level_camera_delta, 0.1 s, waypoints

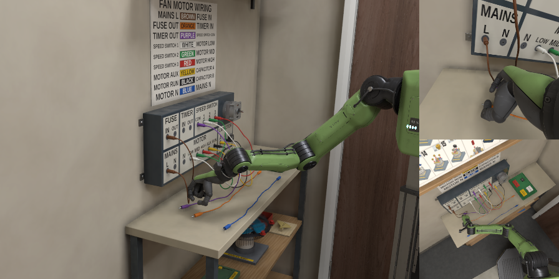R -36 595 1384, -31 93 -21, -65 -5 76, 12, tips 18 28 107, 18 65 108, 6 43 74, -10 41 66. Base. Camera 647, 1 25 97, 100 -2 0

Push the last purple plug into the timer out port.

R466515571493513514499i500500500m500500500r500500500 B500500500
